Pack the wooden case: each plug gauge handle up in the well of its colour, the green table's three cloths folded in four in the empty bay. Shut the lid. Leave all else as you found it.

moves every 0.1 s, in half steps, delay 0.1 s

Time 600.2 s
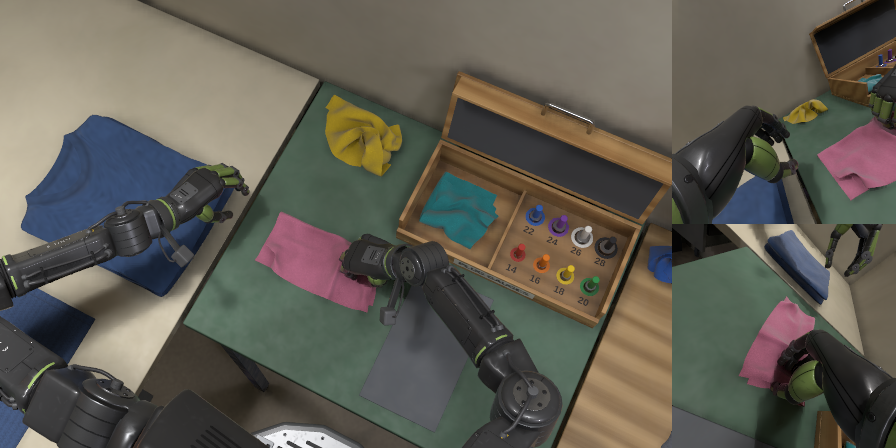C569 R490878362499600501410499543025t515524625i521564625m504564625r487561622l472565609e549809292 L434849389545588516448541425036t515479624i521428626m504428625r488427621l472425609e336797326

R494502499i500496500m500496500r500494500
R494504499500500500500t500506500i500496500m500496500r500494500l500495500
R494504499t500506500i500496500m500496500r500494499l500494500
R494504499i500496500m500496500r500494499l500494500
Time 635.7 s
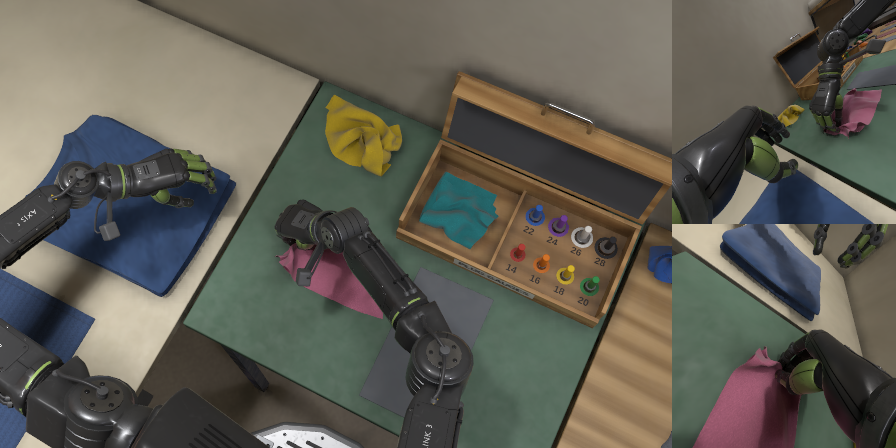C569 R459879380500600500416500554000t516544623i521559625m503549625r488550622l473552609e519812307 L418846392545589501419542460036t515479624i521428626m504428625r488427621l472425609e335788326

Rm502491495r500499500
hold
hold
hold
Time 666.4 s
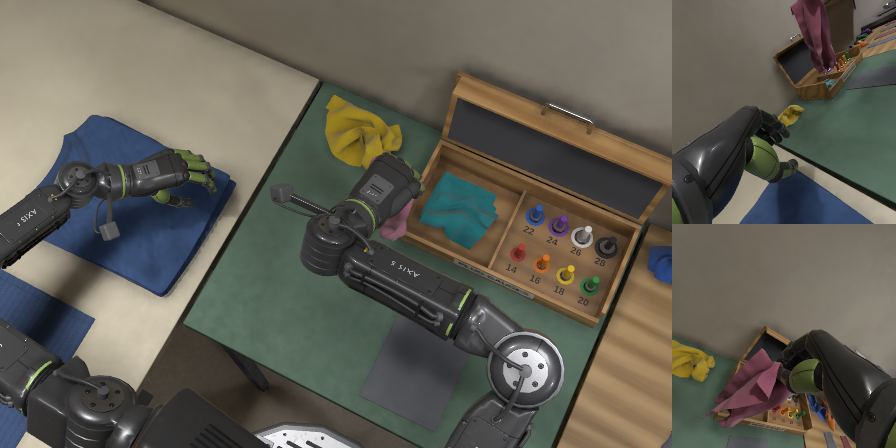C569 R502794375522593530555462575000t518547622i523560625m504548625r488549622l473552609e541758297 L418846392545589501419542460036t515479624i521428626m504428625r488427621l472425609e335788326

hold
hold
hold
hold
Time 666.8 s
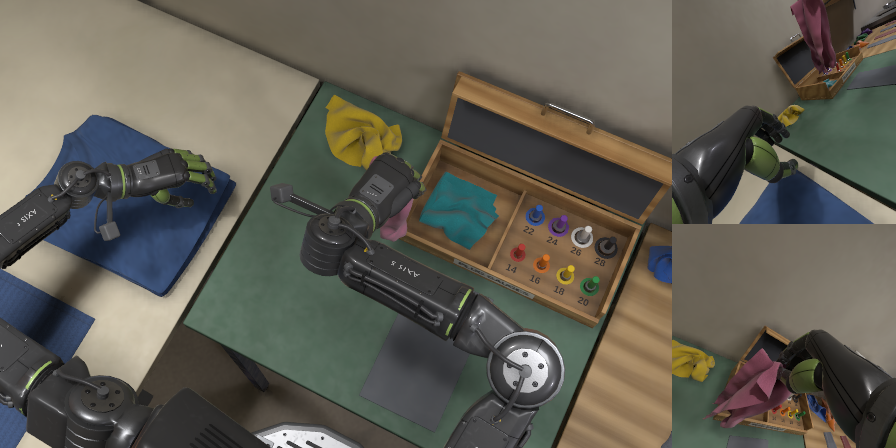C569 R502794375522593530555462575000t518547622i523560625m504548625r488549622l473552609e541758297 L418846392545589501419542460036t515479624i521428626m504428625r488427621l472425609e335788326

hold
hold
hold
hold
L512498497499498498500
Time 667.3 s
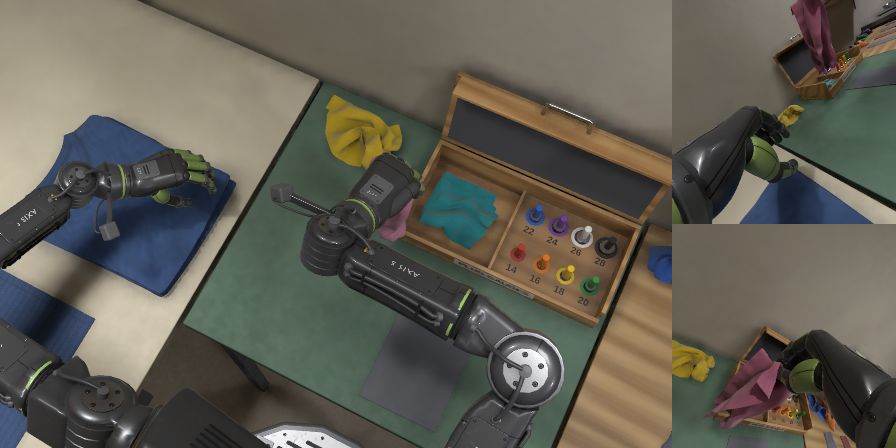C569 R502794375522593530555462575000t518547622i523560625m504548625r488549622l473552609e541758297 L418846392545589501419542460036t515479624i521428626m504428625r488427621l472425609e335788326

L537502494494496492500
L571504490487492485500
L602506483479484476500e524542527
L621506475471478469500e532564529
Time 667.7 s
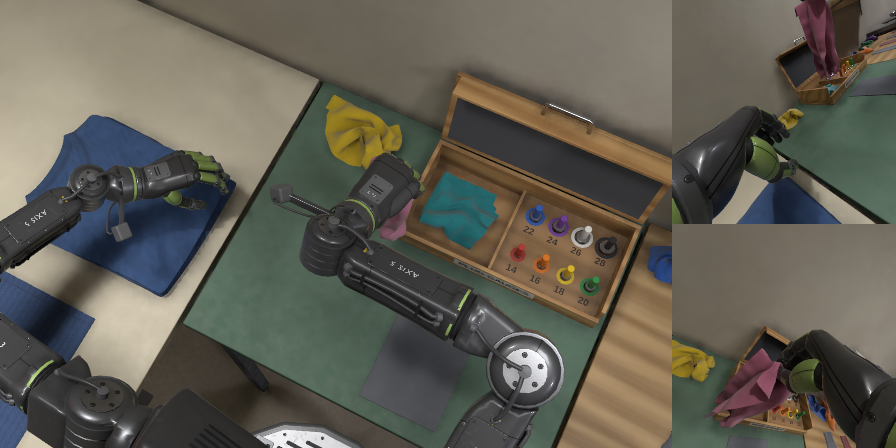C569 R502794375522593530555462575000t518547622i523560625m504548625r488549622l473552609e541758297 L423847391549587499421544456036t515479624i521428626m504428625r488427621l472425609e337791329

L630502467464474462500e536576524
L630494460458470456500e540586516
L616488457450464452500
L595486459444460451500
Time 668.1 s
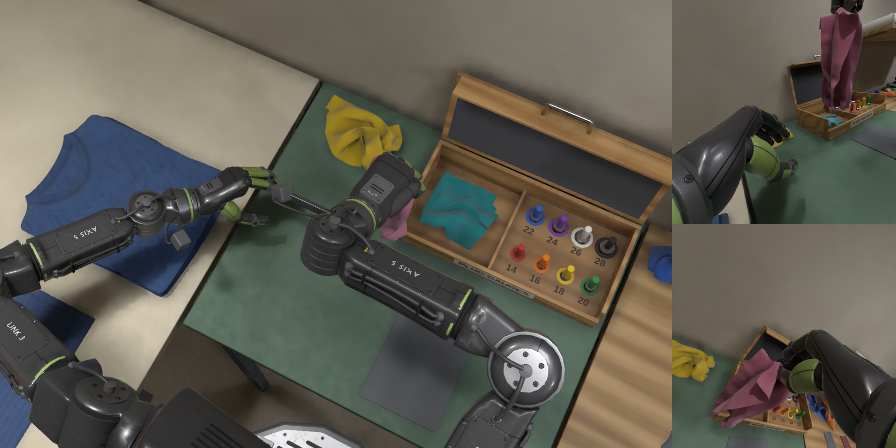C569 R502794375522593530555462575000t518547622i523560625m504548625r488549622l473552609e541758297 L451847385570571489442547433036t515479624i521428626m504428625r488427621l472425609e344806334

L569486467442460455500e536592478
L546488476445462458500e533582470
L528490484454466464500e528570466
L512496489461470471500e521556466
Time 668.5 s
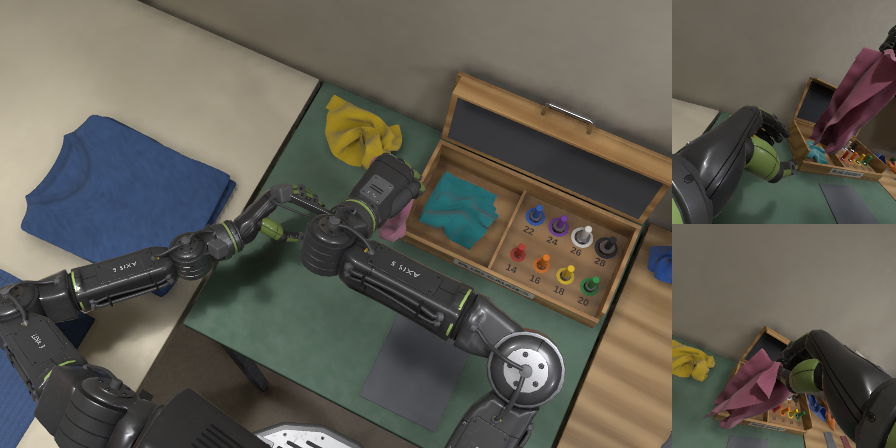C569 R502794375522593530555462575000t518547622i523560625m504548625r488549622l473552609e541758297 L471842377594533491483521404036t515479624i521428626m504428625r488427621l472425609e352826329

L504498492472478480500
L501498494486490490500
hold
R501498497 L501498497500500500500
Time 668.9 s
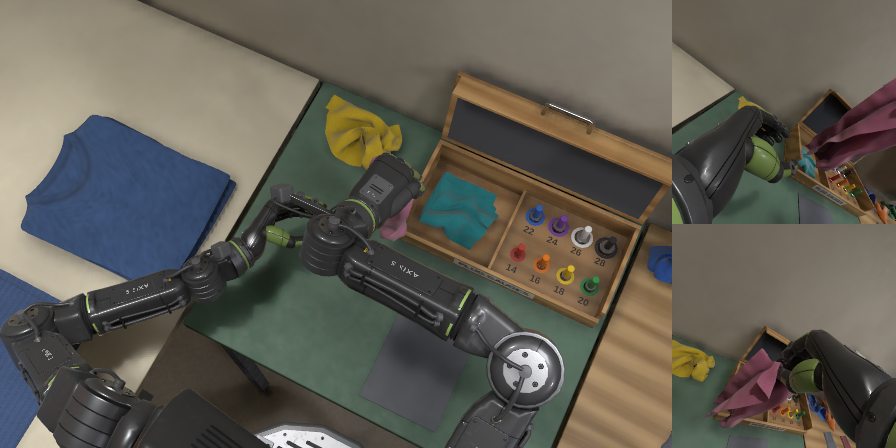C569 R502794375522593530555462575000t518547622i523560625m504548625r488549622l473552609e541758297 L473841376598518500500500400036t515479624i521428626m504428625r488427621l472425609e355835324

hold
hold
hold
hold
L508498497t500497500i500505499m500502500r500502500l500502500
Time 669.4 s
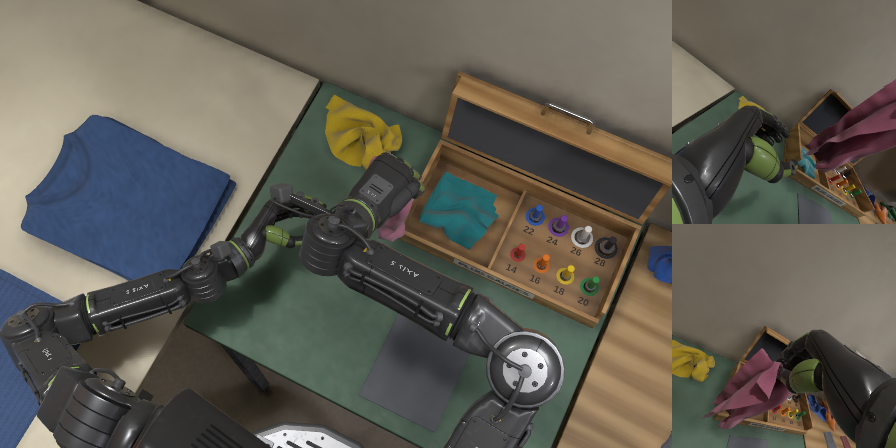C569 R502794375522593530555462575000t518547622i523560625m504548625r488549622l473552609e541758297 L473841376598517501501500400036t515479624i521428626m504428625r488427621l472425609e355835324

L517500496t500495500i500507499m500505500r500505500l500504500
L525500497t500495500l500504500
L531500496t500495500i500504500m500505500r500505500l500505500
L533502495t500496500i500503500m500505500r500504500l500505500
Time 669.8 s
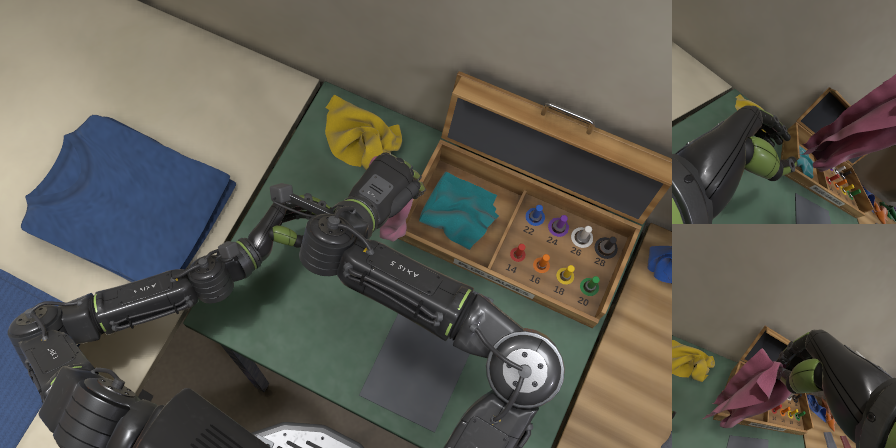C569 R502794375522593530555462575000t518547622i523560625m504548625r488549622l473552609e541758297 L476841376598517501501500400026t515475624i521434625m504432625r488431621l472429609e357836325

L533502495t500496500r500504500l500505500
L527502496500498500500t500496499m500501500
L518500498t501489497i500506499m500502499
L509498496t500497499i500501500m500501500
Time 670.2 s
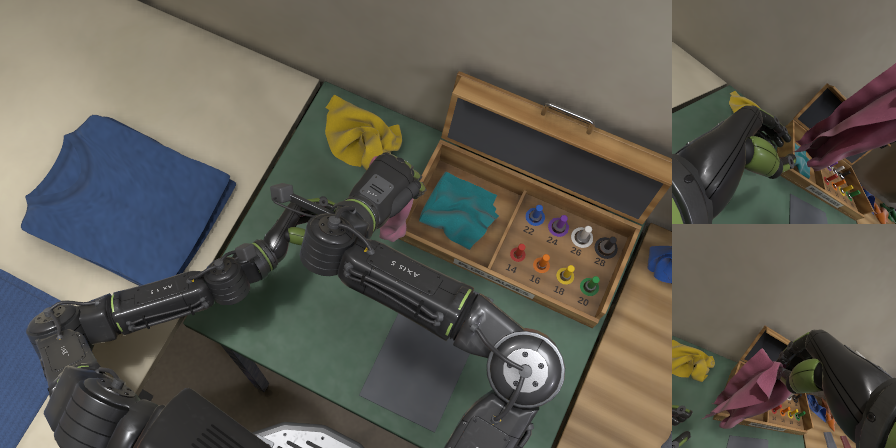C569 R502794375522593530555462575000t518547622i523560625m504548625r488549622l473552609e541758297 L483842375598517501501500400018t515470624i521437625m504436625r488436621l472434609e363840326

Lt501493498i500503499m500503499
Lt499505502i500497501m500500501
hold
L502498499
L506498498m500499500
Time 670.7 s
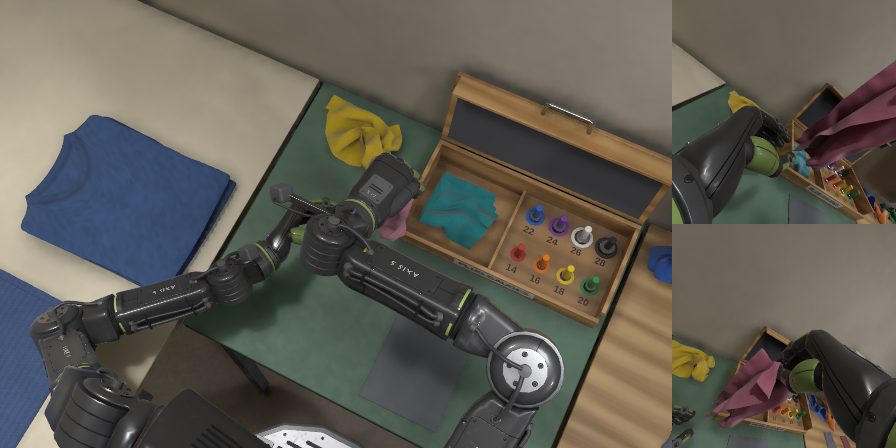C569 R502794375522593530555462575000t518547622i523560625m504548625r488549622l473552609e541758297 L483842375598517501501500400016t515468624i521438625m504437626r488436621l472434609e364841326

L511498498
L516498499
L520498501
L523498501
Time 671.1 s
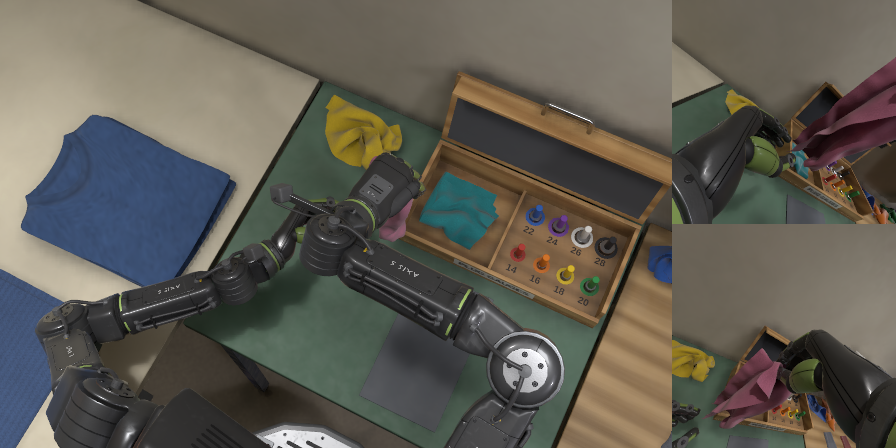C569 R502794375522593530555462575000t518547622i523560625m504548625r488549622l473552609e541758297 L486842376598517501501500400017t515469625i521437625m504437625r488436621l472434609e366841326

L524498500
L523498501
L520498501e520502511
L516498499e514500510
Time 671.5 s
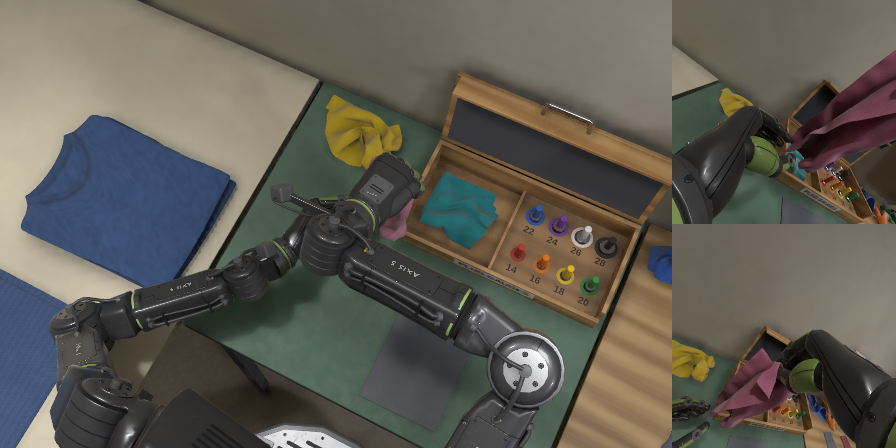C569 R502794375522593530555462575000t518547622i523560625m504548625r488549622l473552609e541758297 L490842376598517501501500400017t515469625i521437625m504437625r488436621l472434609e371843328

L513498498e512500507
hold
hold
L501498497
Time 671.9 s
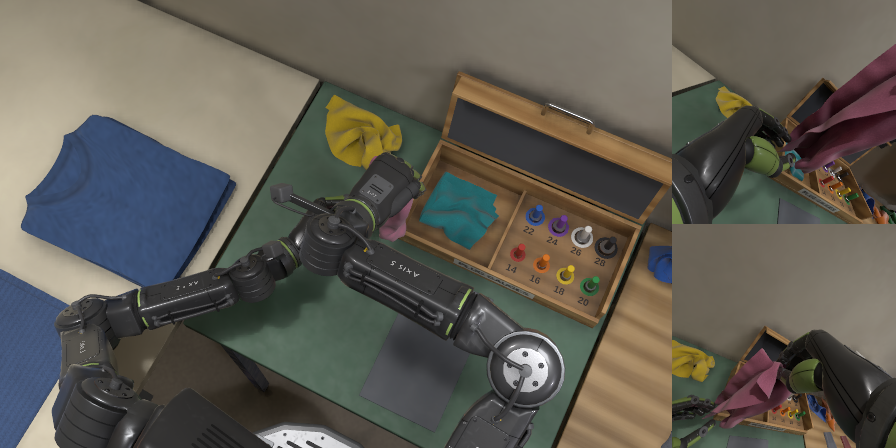C569 R502794375522593530555462575000t518547622i523560625m504548625r488549622l473552609e541758297 L493842377598517501501500400017t515469625i521437625m504437625r488436621l472434609e373843329

hold
Lt500494500i500505500m500505500r500504500l500506500
hold
Li500506500m500505500r500504500l500506500
Lt500495500i500506500m500505500r500505500l500506500
Lt500495500i500506500m500505500l500506500
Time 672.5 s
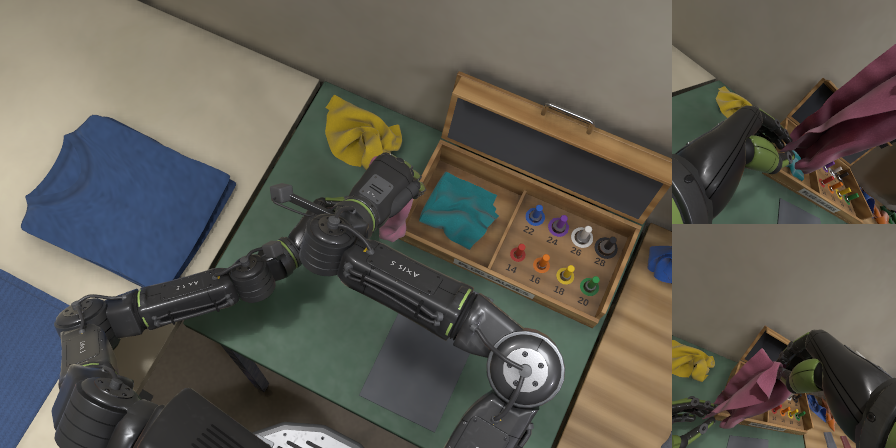C569 R502794375522593530555462575000t518547622i523560625m504548625r488549622l473552609e541758297 L493842377598518501501500400007t515464625i521442626m504441625r488440621l472440609e373843329

Lt500495500i500506500m500506500r500505500l501506500
Lt500495500i500506499m500506500r500505500l501506500
Lt500494500i500507499m500506500r500505500l500506500
Lt500493499m500506499r500505500
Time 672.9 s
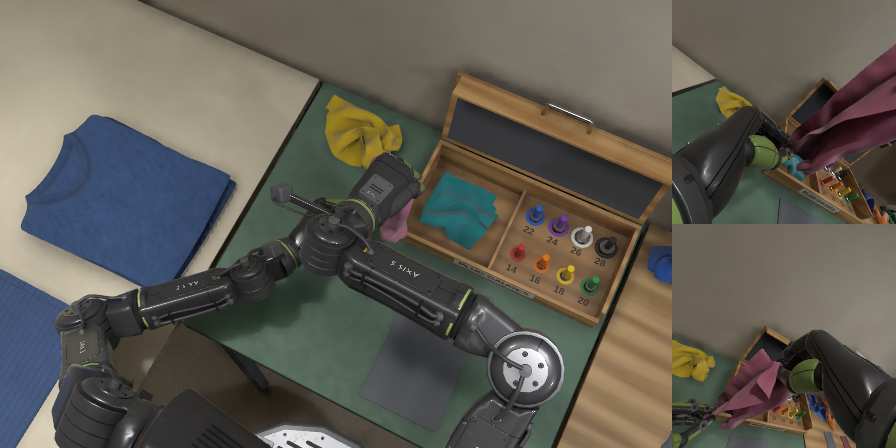C569 R502794375522593530555462575000t518547622i523560625m504548625r488549622l473552609e541758297 L493842377598517501501500400000t515460625i522447626m504448626r488445622l472447610e373843329

Li499504499m500502499r500506500
Lt502481493i498511496m501505497
Lt504468485i497518492m501508495
Lt506460479i497523489m501512494
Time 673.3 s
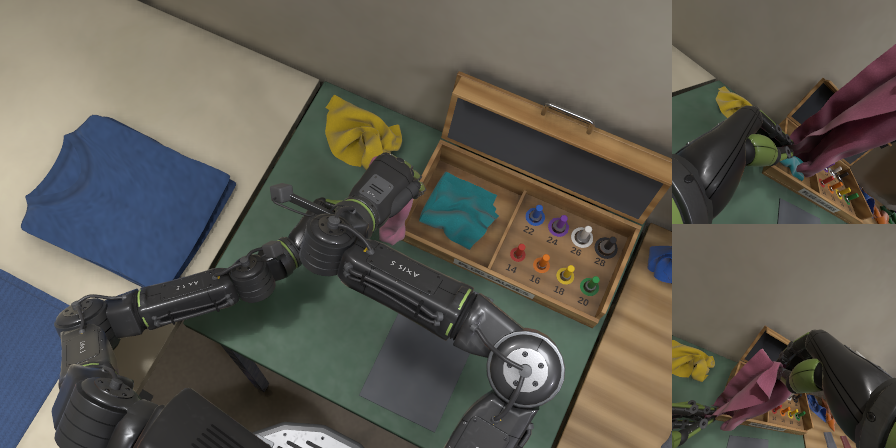C569 R502794375522593530555462575000t518547622i523560625m504548625r488549622l473552609e541758297 L493842377598517501501500400000t514459626i522448626m504450626r487452622l472451610e373843329

Lt506461479m501511494
hold
Lt506464480
hold
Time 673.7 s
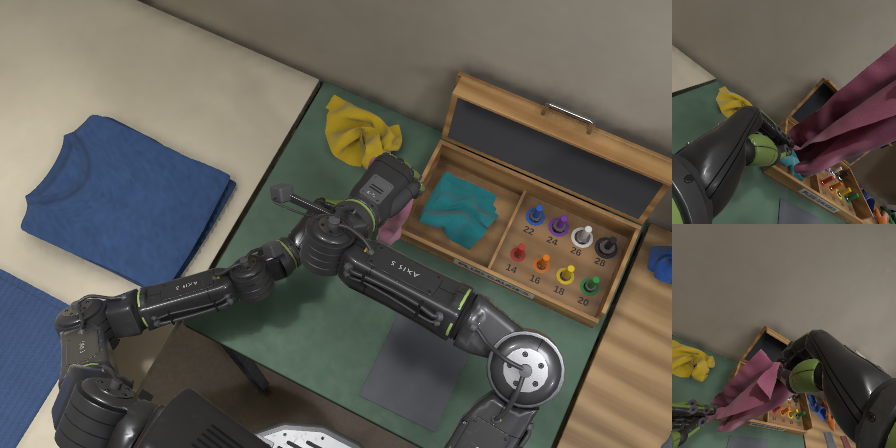C569 R502794375522593530555462575000t518547622i523560625m504548625r488549622l473552609e541758297 L493842377598518501501500400000t513455624i522450626m507449627r488453622l472451610e373843329

hold
hold
hold
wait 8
R503498493501498502500 L499492498502500503500
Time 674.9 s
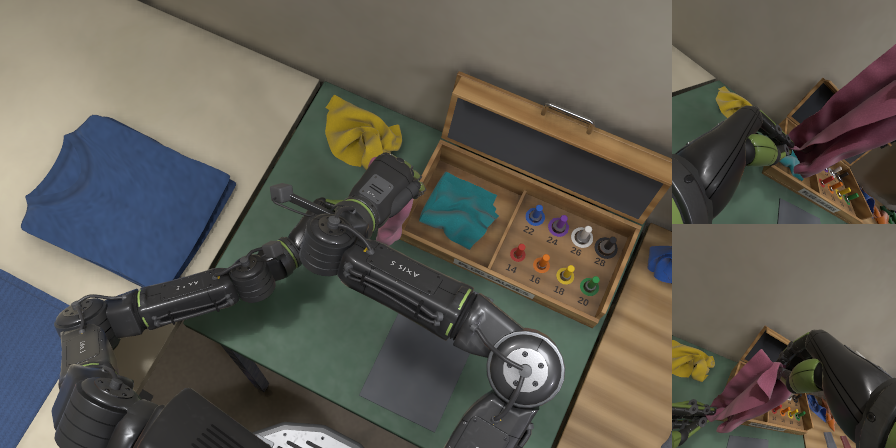C569 R502794375522593530555462575000t518547622i523560625m504548625r488549622l473552609e541758297 L493842377598517501501500400000t513455624i522450626m507449627r488453622l472451610e373843329

R504500492501496504500 L496486501502500506500
R507504488502494506500 L491478501501502512500
R509506484503492508500 L488474501502502518500
R512506482503490512500 L485468503505502521500
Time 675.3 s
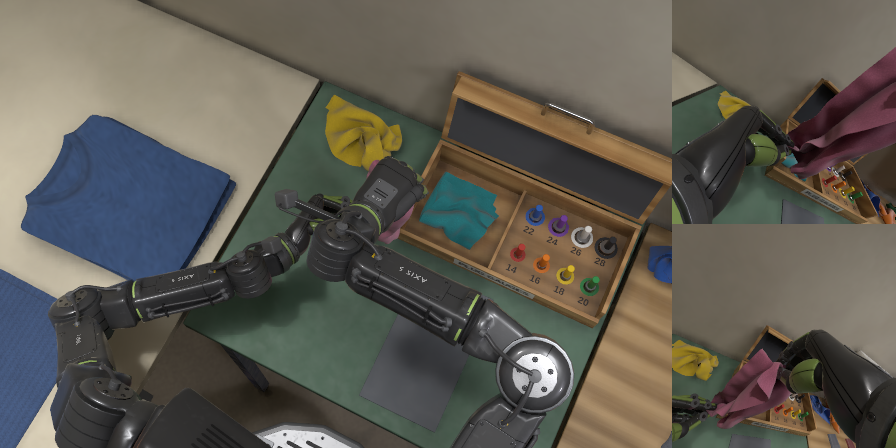C569 R502795373518593532553463576000t518547622i523560625m504548625r488549622l473552609e544759296 L491839377597524501501501400000t513455624i522450626m507448627r488453622l472451610e372839333

R514508481503488512500 L485464503506502523500
R513510479503488512500 L484462501507504524500
R513510479503488512500 L484464501507504524500
R513510479503488512500 L482464502509504523500e488442532
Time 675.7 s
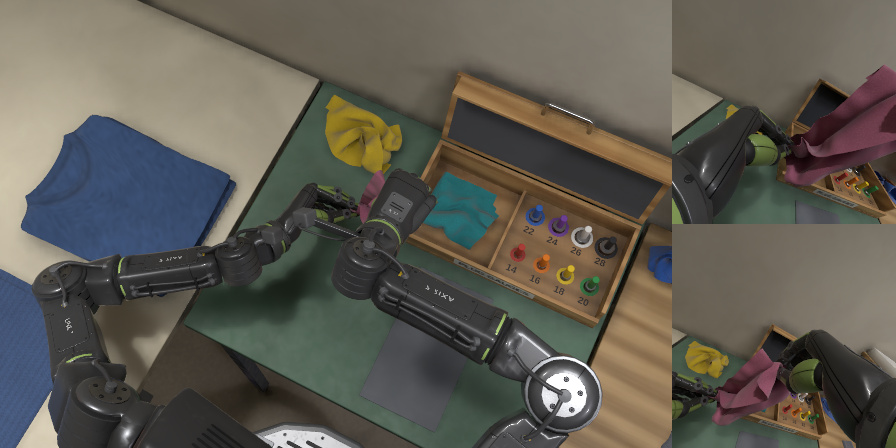C569 R505797370507593535550466580000t518547622i523560625m504548625r488549622l473552609e552763290 L487834378592540501498506400000t513455624i522450626m507448627r488453622l472451610e368828341

R513510479503488512500 L484464501509504523500
R513510479502488513500 L485462503509504523500
R513510479502488513500 L487462502507506522500
R513512479503488512500 L487462502509506523500
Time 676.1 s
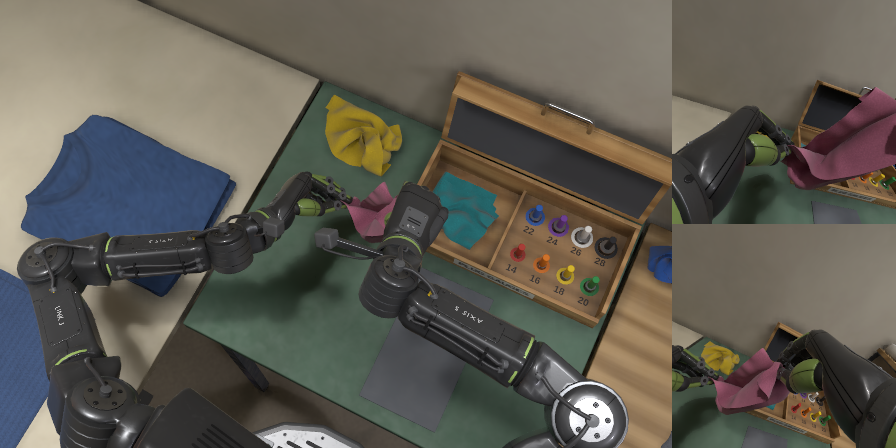C569 R507799366495593537546469583000t518547622i523560625m504549625r488549622l473552609e560768283 L483827380583555502494512401000t513454624i522450626m507448627r488453622l472451610e366817347

R511514480503488512500 L487462502509504523500
R511514480505488514500 L488464501510506522500
R511514480503488515500 L488464501512506521500
R511514480502488513500 L487462502512506521500
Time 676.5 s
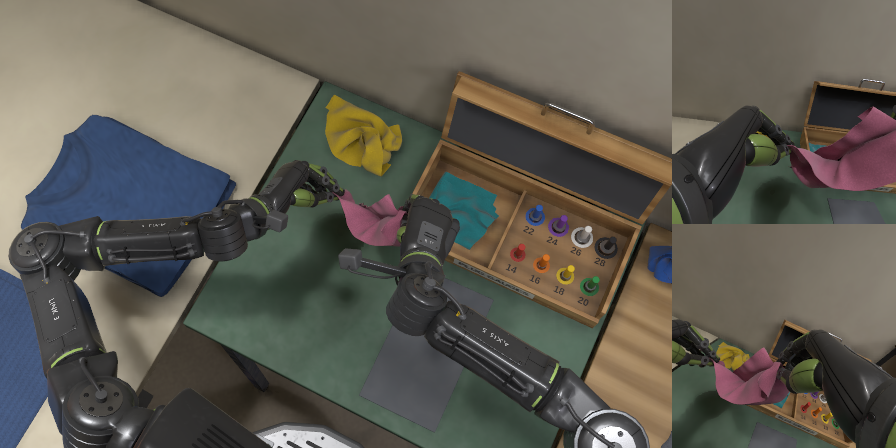C569 R509803362482590539541471586000t518547622i523560625m504549625r488549622l473552609e567773276 L480820381573568504487519403000t513454624i522450626m507447627r488453622l472451610e366808350

R509514482502488513500 L488464501511508519500
R509516482501490512500 L490468500510508518500e502464511
R509512484501492509500 L491472501509506516500
R507508488503492508500 L493478500508504512500
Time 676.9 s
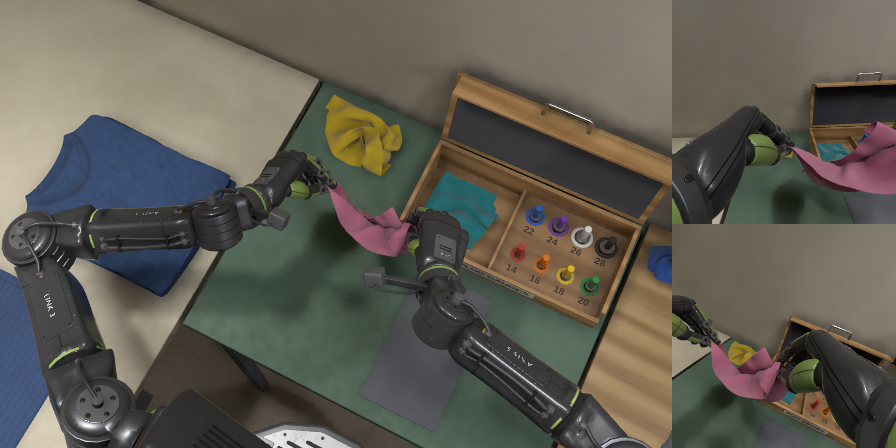C569 R510806359471588538536473589000t518547622i523560625m504549625r488549622l473552609e572779267 L477814382563577506480524405000t513454624i522450626m507447627r488453622l472451610e366801353

R503504491502494506500 L494486499506502508500
R501502494 L496492498
L499496498501500502500
hold
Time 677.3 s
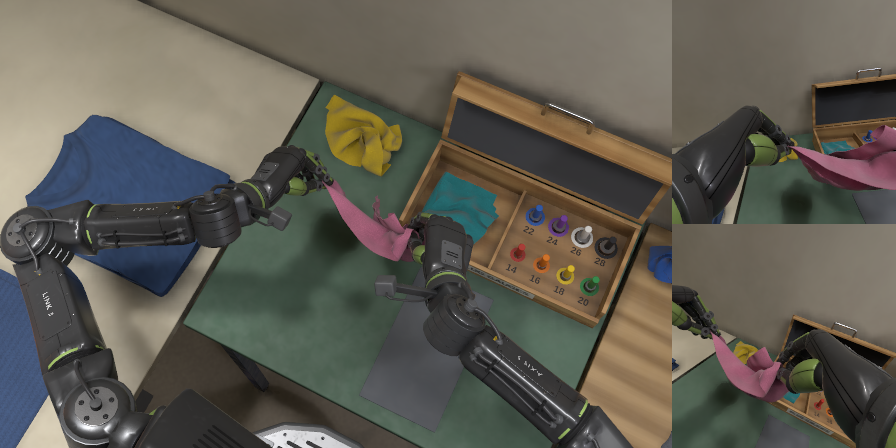C569 R511808358467587538534474590000t518547622i523560625m504549625r488549622l473552609e574781264 L476812382559580508477526406000t513454624i522450626m507447627r488453622l472451610e366798353

hold
hold
hold
hold
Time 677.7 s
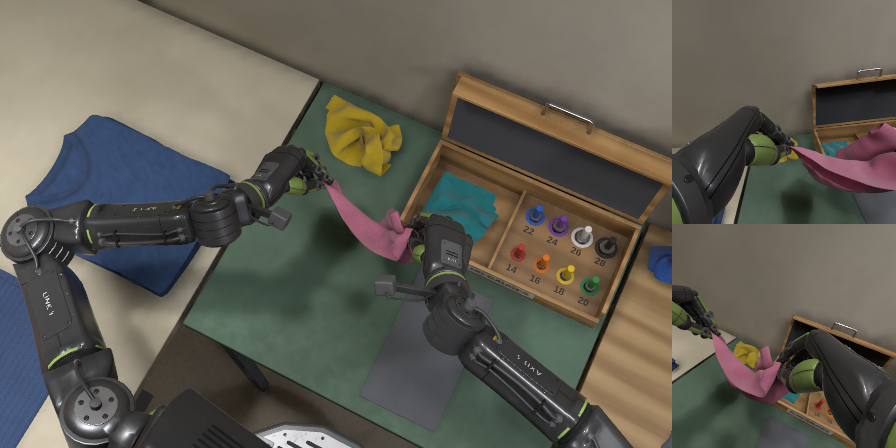C569 R511808358467587538534474590000t518547622i523560625m504549625r488549622l473552609e574781264 L476812382559580508477526406000t513454624i522450626m507447627r488453622l472451610e366798354

hold
R500498500
hold
R501498497
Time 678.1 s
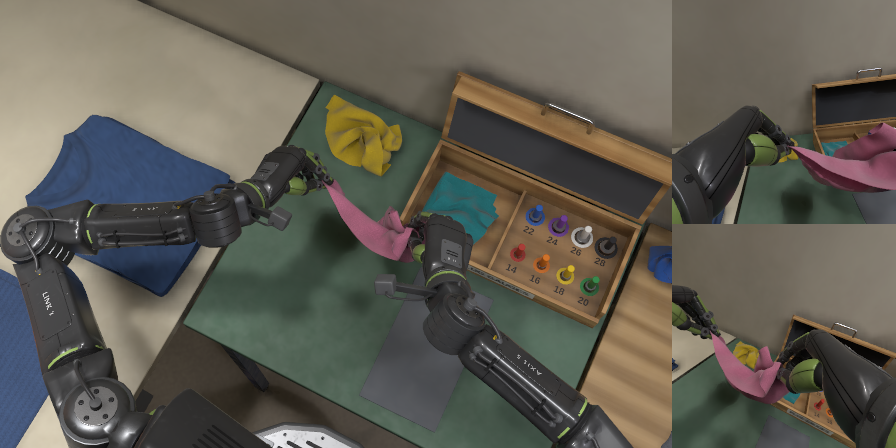C569 R511808358467587538534474590000t518547622i523560625m504549625r488549622l473552609e573781264 L476812382559580508477526406000t513454624i522450626m507447627r488453622l472451610e366798354

hold
hold
hold
hold
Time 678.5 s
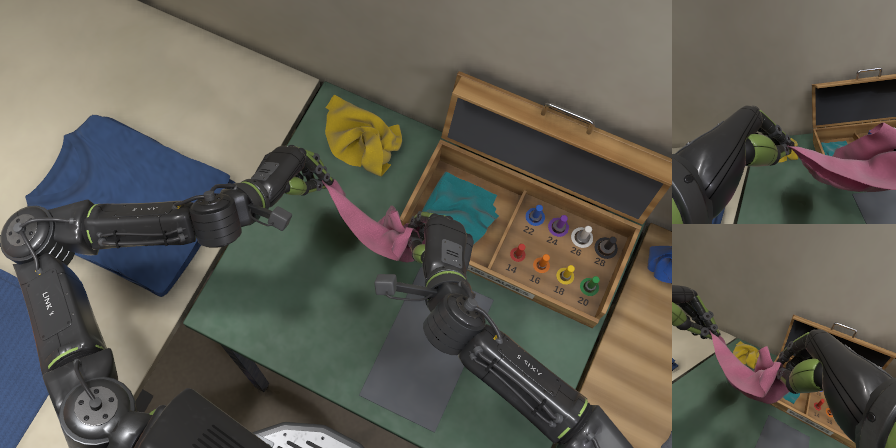C569 R511808358467587538534474590000t518547622i523560625m504549625r488549622l473552609e574781264 L476812382559580508477526406000t513454624i522450626m507447627r488453622l472451610e366798354

hold
hold
hold
hold
hold
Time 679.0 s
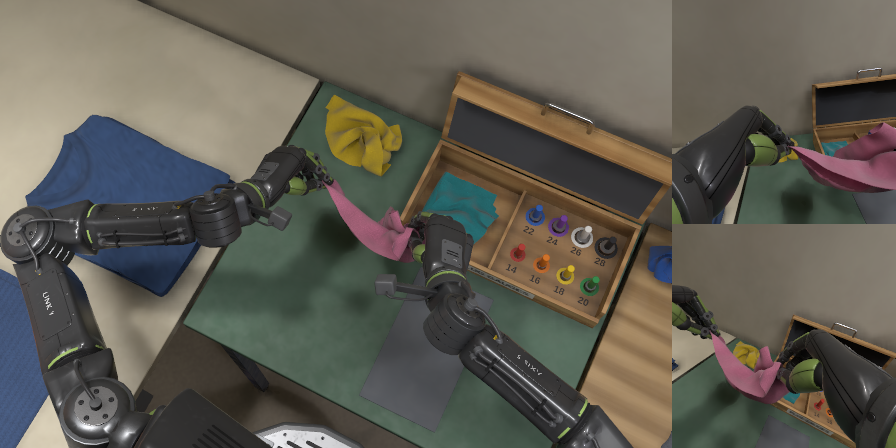C569 R511808358467587538534474590000t518547622i523560625m504549625r488549622l473552609e574781264 L476812382559580508477526406000t513454624i522450626m507447627r488453622l472451610e366798354

hold
hold
R496504498501504504500 L503490498502500503500
R494512499501506509500e499508503 L505484497506498505500
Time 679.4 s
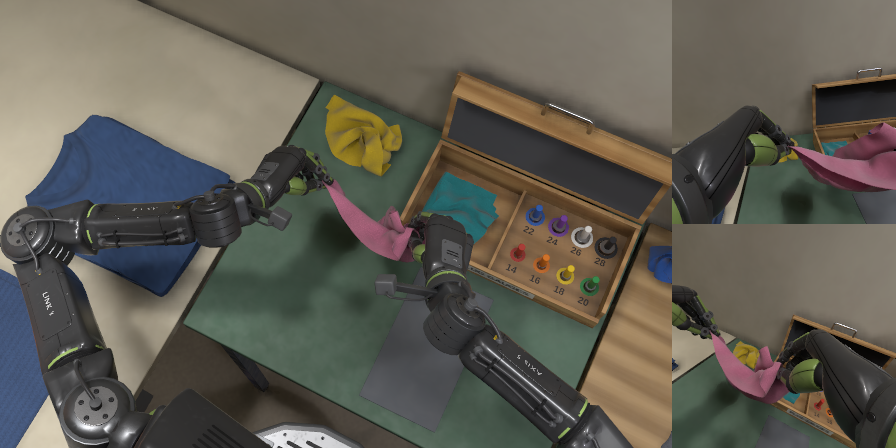C569 R511808358467586538535474590000t518547622i523560625m504549625r488549622l473552609e574781264 L476811382559581509477526406000t513454624i522450626m507447627r488453622l472451610e366798354

R493520500502510513500 L509478496511496509500
R493526500503514515500 L512474497513496513500
R491528501502514518500 L514470495513496513500
R490528500504514519500 L514468495513496513500
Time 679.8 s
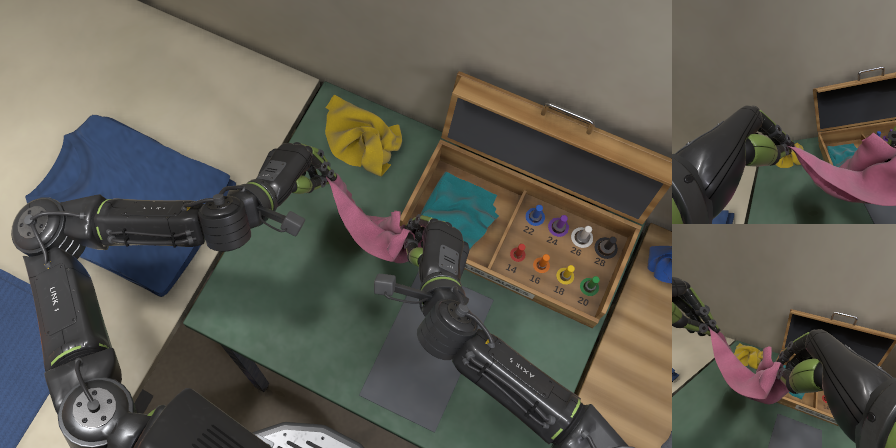C569 R509813359462582542545477586000t518547622i523560625m504549625r488549622l473552609e573785265 L478807382552584517477533408000t513454624i522450626m507447627r488453622l472451610e371796356

R490528500504514519500 L513470494513496513500
R491528501502516518500 L511470495513494513500
R489528502502516518500 L512470497516494513500
R488528501504514517500 L512472497516496513500
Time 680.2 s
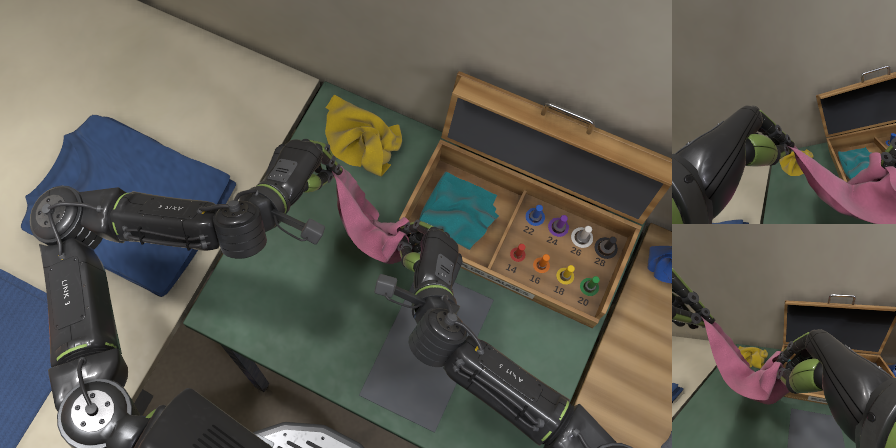C569 R507819360456575549557482580000t518547622i523560625m504549625r488549622l473552609e572793266 L480801382544585528478540411000t513454624i522449626m507447627r488453622l472451610e379792359

R488528501504514517500e491530508 L512472497513496513500
R491526501502514518500 L512472497512496511500
R491522501503512515500 L509476496511496509500
R493514500502508511500 L507482495508496509500
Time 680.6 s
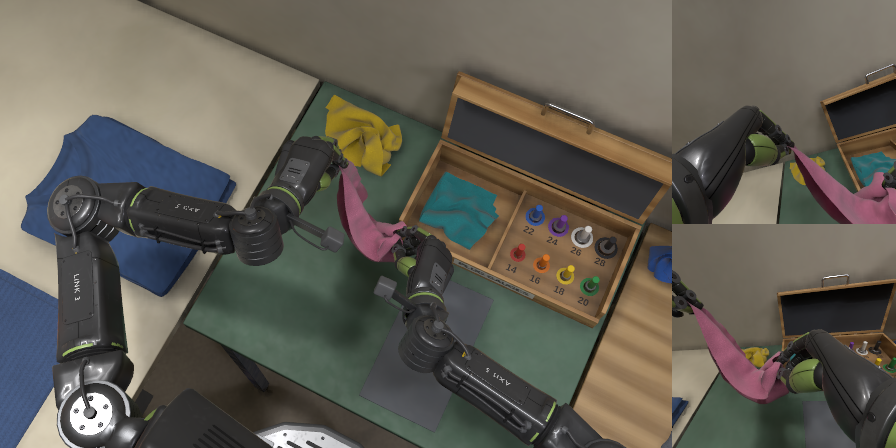C569 R505825361452568555567489573000t518547622i523560625m504549625r488549622l473552609e570800267 L483795382535585538477548415000t513454624i522449626m507447627r488453622l472451610e387788362

R496506498501504504500 L503490498
R499500498
hold
hold
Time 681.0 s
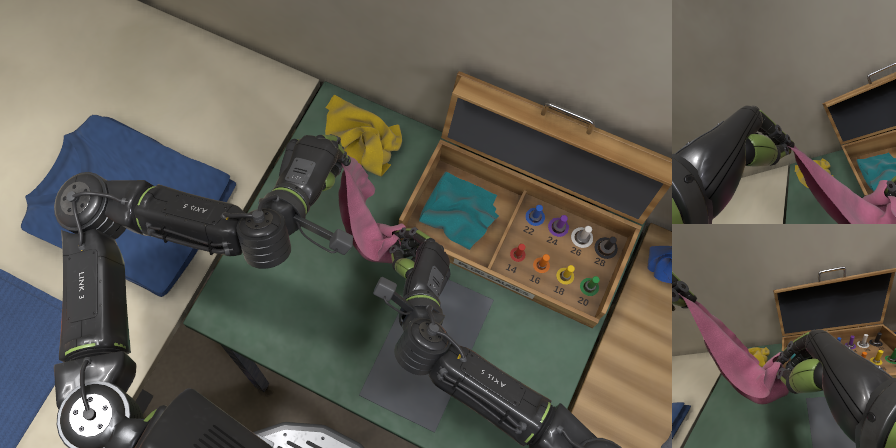C569 R504826361451566557570490571000t518547622i523560625m504549625r488549622l473552609e570803268 L484794382532585541476549416000t513454624i522449626m507447627r488453622l472451610e390786362

hold
hold
hold
L498500497
hold
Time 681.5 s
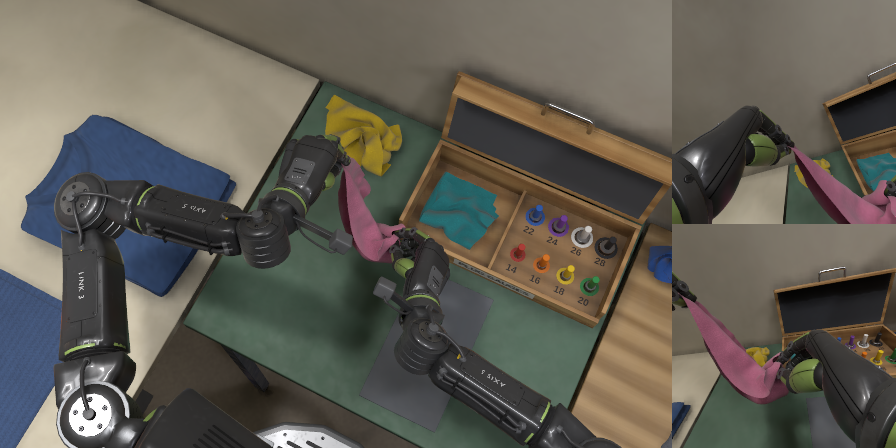C569 R504826361451566557570490571000t518547622i523560625m504549625r488549622l473552609e570803268 L484794382532585541476549416000t513454624i522449626m507447627r488453622l472451610e390786362

hold
hold
hold
hold
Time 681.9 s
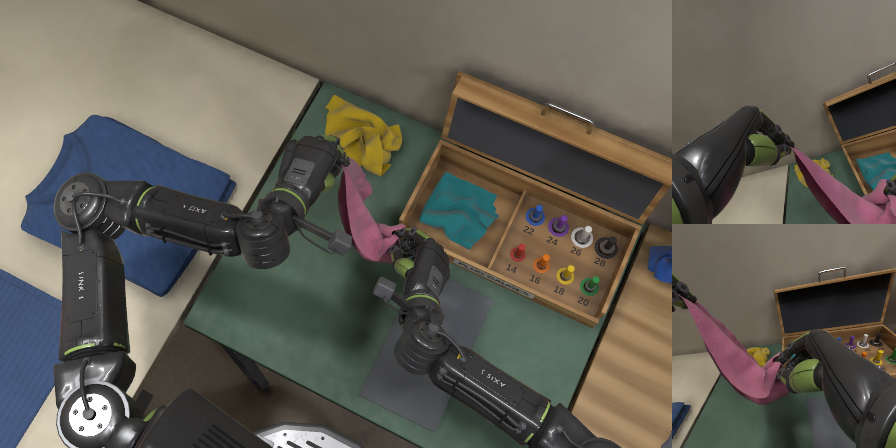C569 R504826361451566557570490571000t518547622i523560625m504549625r488549622l473552609e570803268 L483794382532585541476549416000t513454624i522449626m507447627r488453622l472451610e390787362

hold
hold
Rt502522487i497484493m501494496r500502500l499501500
R499500496501502502500t499506496i498493497m500504499r500509501l499507501
Rt498486502i498504500m500512500r500516501l499515500
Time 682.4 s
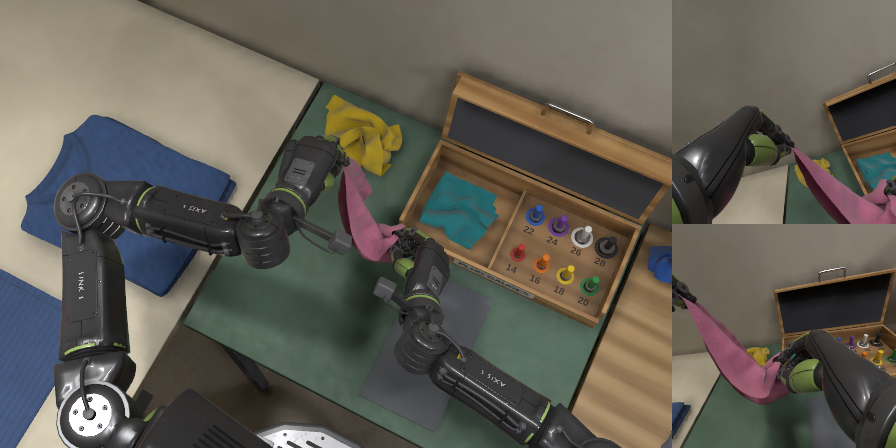C569 R504826361451566557570490571000t518547622i523560625m504549625r488549621l473552609e570803268 L483794382532585541476549416000t513454624i522449626m507447627r488453622l472451610e390787362

R501500494499502503500t497478503i499507500m499515500r500512500l501512500
Rt497476503i499508500m500516500r500508499l501510499
R501500494501500502500t499486502m500510501r500506499l501507500
R501500494502502503500t500496501i500502501r500505500
